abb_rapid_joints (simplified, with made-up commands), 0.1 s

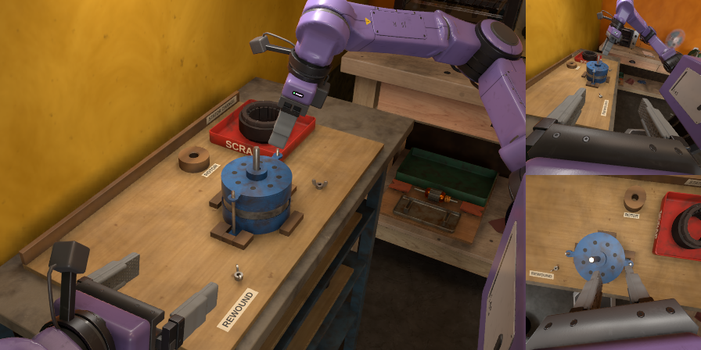R joints 131 62 73 108 69 108 0, 504 -266 173, 30 4 -95, 16 -99 1, 42. L joints 143 54 36 95 37 -84 112, 490 159 221, -11 -95 -28, -99 11 3, 94. Torso joints 619. Camera 243 531 682, 28 -76 -58, -93 -36 2
T_ROB_R: MoveAbsJ [130.9,61.8,73.3,107.7,68.7,108.4,0.4], v10, fine, tool0;
T_ROB_R: g_MoveTo 42.0;
T_ROB_L: MoveAbsJ [142.9,54.4,35.7,95.1,37.5,-83.6,111.9], v10, fine, tool0;
T_ROB_L: g_MoveTo 94.0;
Set_torso [619.4];

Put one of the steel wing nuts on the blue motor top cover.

T_ROB_R: MoveAbsJ [132.9,67.7,67.2,108.9,67.4,116.5,-11.6], v300, fine, tool0;
T_ROB_R: g_MoveTo 36.0;
